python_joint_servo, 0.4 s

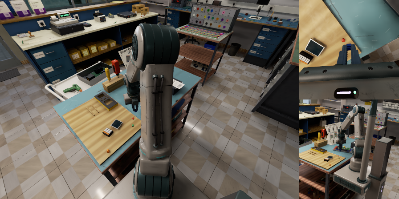R joints 48 22 22 121 -13 38 9, 422 -206 103, 1 0 -100, -46 -89 0, 9. Torso joints 550. Base. Camera -18 93 704, 51 -49 -70, -69 -72 0
arm.servo_j([0.843, 0.391, 0.377, 2.119, -0.224, 0.662, 0.163])
arm.gripper.move(0.009)
torso.move(0.550)
base.move(0.000, 0.000, 0.000)

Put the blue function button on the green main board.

arm.servo_j([1.002, 0.552, 0.443, 1.850, -0.315, 0.808, -0.342])
arm.gripper.move(0.007)
